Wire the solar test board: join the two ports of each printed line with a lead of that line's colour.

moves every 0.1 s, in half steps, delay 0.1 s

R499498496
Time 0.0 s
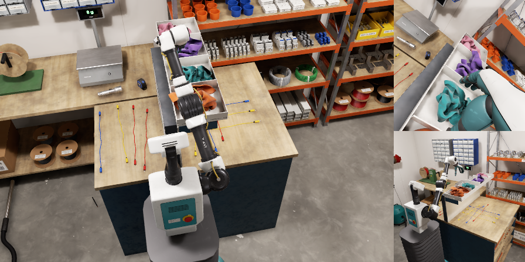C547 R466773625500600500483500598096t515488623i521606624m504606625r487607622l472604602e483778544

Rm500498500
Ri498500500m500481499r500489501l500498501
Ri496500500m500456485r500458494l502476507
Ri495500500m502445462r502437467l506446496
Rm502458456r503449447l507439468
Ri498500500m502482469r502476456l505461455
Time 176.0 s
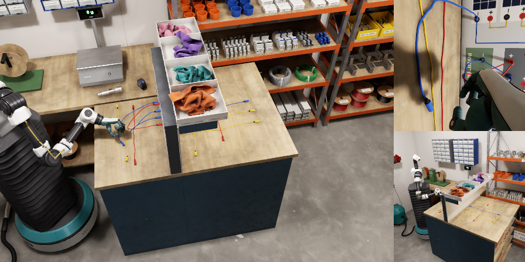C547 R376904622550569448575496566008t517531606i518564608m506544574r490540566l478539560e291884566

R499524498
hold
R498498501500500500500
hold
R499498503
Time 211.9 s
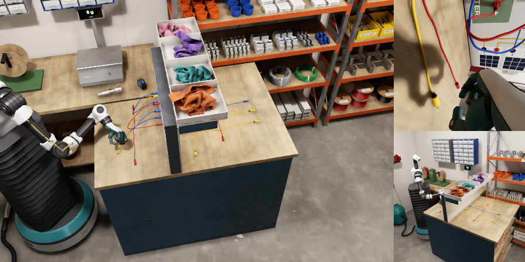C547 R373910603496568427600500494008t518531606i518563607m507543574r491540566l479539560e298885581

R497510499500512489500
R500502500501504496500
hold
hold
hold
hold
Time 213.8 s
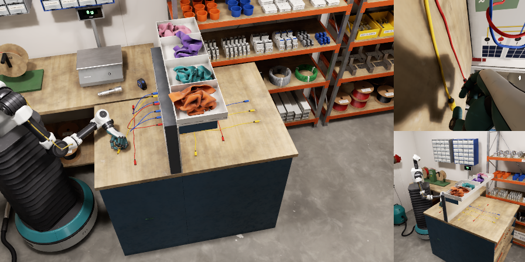C547 R373918603494568427599493485008t518531606i518563607m507543574r491540566l479539560e295888586

R498512501
hold
hold
R499502498
hold
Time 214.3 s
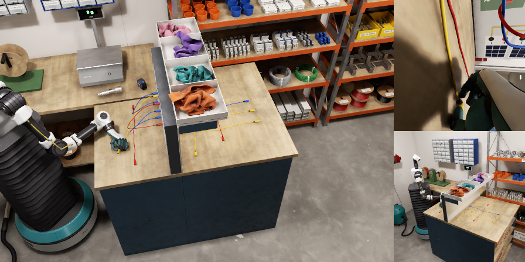C547 R373922603493568427599493485007t516531606i518563607m507543574r491540566l479539560e294888587

hold
Rt502504501i500496500
hold
Ri500495500
Ri500495501
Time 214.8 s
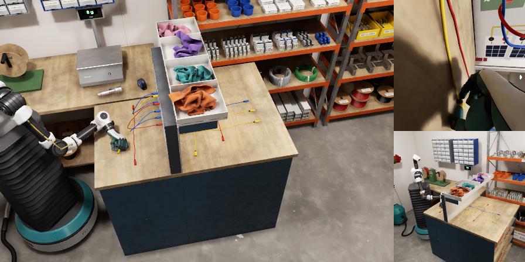C547 R373922603493568427599493485004t516533606i518561607m507543574r491540566l479539560e294888587

Rt501497500i500498500
Rt502507496i502492495m500500499r500501499l500500499
Rt503518490i503484489m500500497r500500497l500500497
Rt504525485i505479484l501500497
R496500501m500500497r500500497
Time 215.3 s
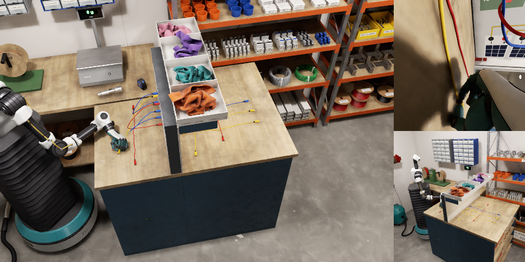C547 R373922603494568427599493484001t517535605i520558607m507543572r491540564l479539558e294888587

R497490503t504525483i504477483m500500497r500500497l501501497
R495474508498498501500m500500497
R492440524498488501500t505523484i505477484m500500497r499500497
R487412547500474500500t504519488i504481487m500500497r499500497l500500498
R485402571498458501500t503515491i503484490m500500497l500500498
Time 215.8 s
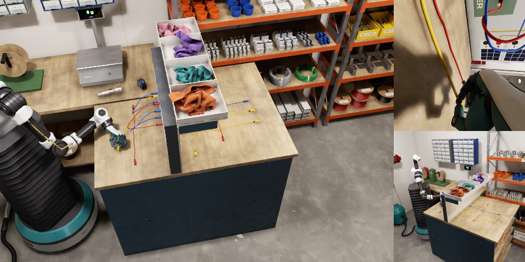C547 R372914606497568427599494490001t517535606i519558608m507543568r490540560l479540554e294888587

R487408588499444503500t501512493i502488493m500500497r500501497l500500498
R497420597499438503500t502515491i503486491m500500497l500501498
R506430598499438503500t502517489i504484489
R516438596499440503500t502520487i504481487m500501498r500502499l500501499
R523446598499438503500t503522485i505479485l500501499
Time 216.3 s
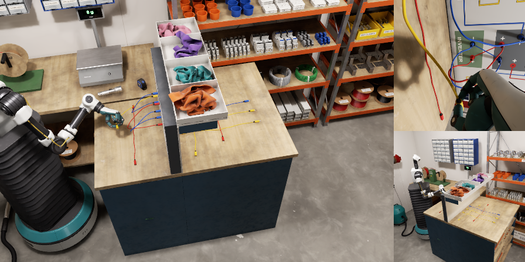C547 R373893630532568434591496540001t518535607i518558608m507543564r490541556l478541551e290890594

R532454599499438503500t503524482i505477482m500502499
R538460599499438503500t504525481i506476481m500501500r499501500
R549464599501438502500
R556468597501438502500
R565474596501438502500
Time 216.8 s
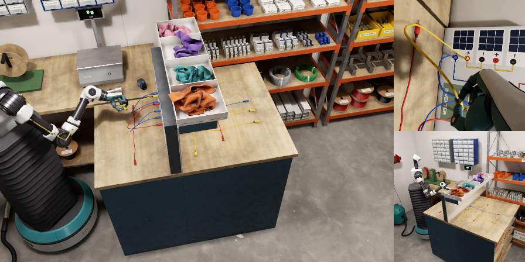C547 R383883654559568456561498579002t518535607i518558608m507545563r490543556l478542551e296887604

R573478595499438503500
R582484590499438503500
R586486584501440502500
R589490570501444504500
R584492555501452504500
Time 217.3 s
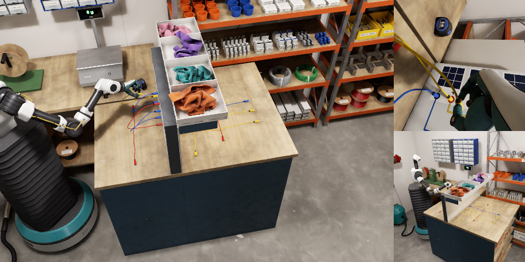C547 R405878682573568495506500600002t519535607i518558608m507545563r489543556l478542551e313875612

R565494534501464502500
R540496515503478501500
R518496504503488501500
Rt501524482i505478483
Rt500520486i504481487m500500499r500501499
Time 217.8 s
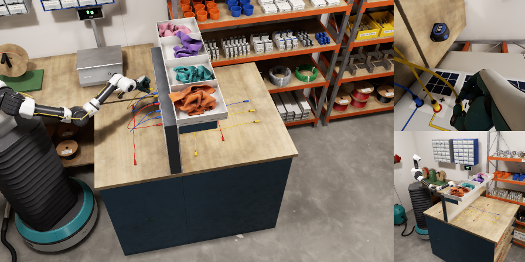C547 R418878690571569513482500598002t519535607i518558608m507545563r489543556l478542551e324861619

Rt500516489i503485490m500501498r500501498l500501499
Rt500512492i502488493
Ri502488492
R497498497m500499501r500500501l501500501
hold
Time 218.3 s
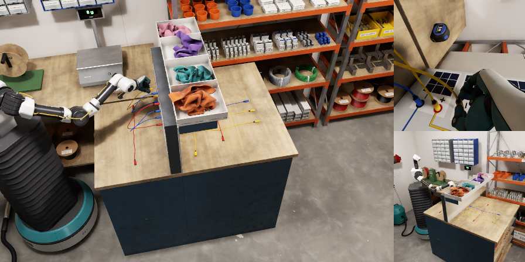C547 R418878690571569513482500598002t516535606i520558608m507546561r490544554l478543550e324860619

hold
hold
Rt503511495l500499500
hold
hold
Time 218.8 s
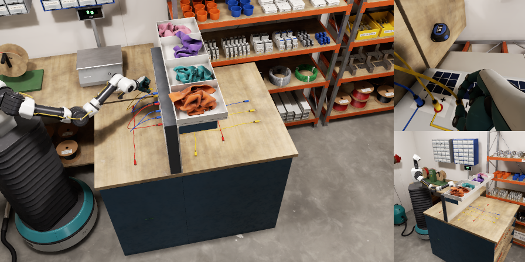C547 R418878689571569513483500598001t515536605i521558608m507545562r490544556l478542551e324861619

hold
R499496498500504500500
R504496499498508501500
R506496500498512501500
R505494502500510500500t504511495m500500501
R503496501500506500500
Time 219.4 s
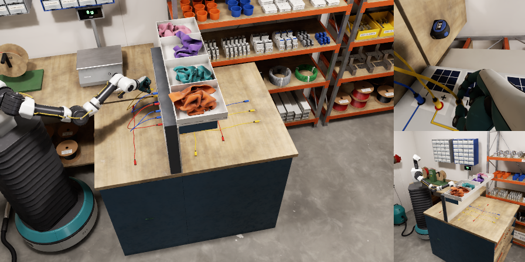C547 R419878689571570509488500599001t515536605i521558608m507545562r490543556l478542550e324860621

R504494499
R506496500
R509496501
hold
hold
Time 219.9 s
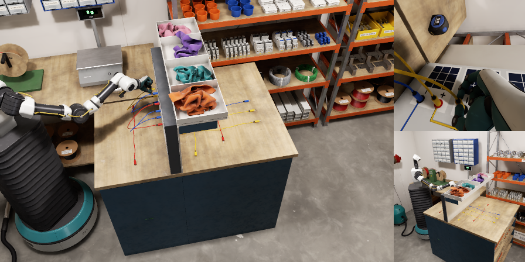C547 R421878689571570507490500600001t516535605i521558608m507545563r490543556l478542550e325858623

Rt504514493i500486490
Rt504511495i500488492
Rt504512494i500487491
Ri501488492
Rt503515492i501486491
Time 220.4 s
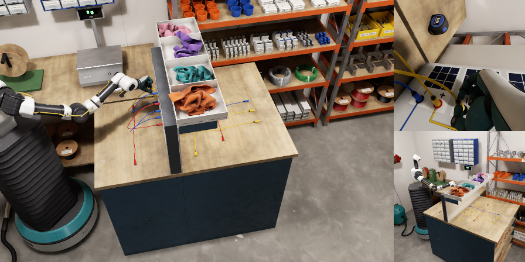C547 R422878690571570507490500599002t518535606i520558608m507545563r490543556l478542550e325858623

Rt502512494i500489493
hold
Rt503515492i501486491
Rt503516491i501485490
Rt503519489i502483488
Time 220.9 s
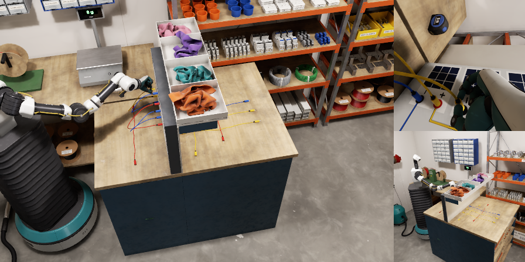C547 R422878690571570507490500599002t518535606i520558608m507545563r490543556l478542550e325858623

R499494498t504522485i503480485
R501492497499500504500t505524483i504478483
R501492497499500509500t505526482i505477482
R503492497
R506494498i505477483
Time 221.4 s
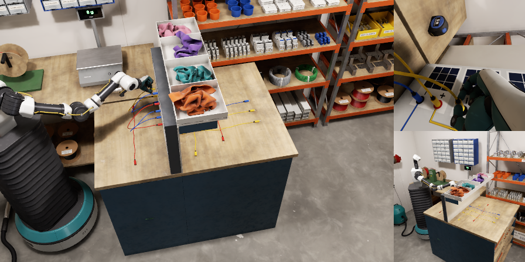C547 R421878690569572507489501599002t518534607i519558607m507545563r490543556l478542550e325856624

R508494497
R509494497500502500500
hold
hold
hold
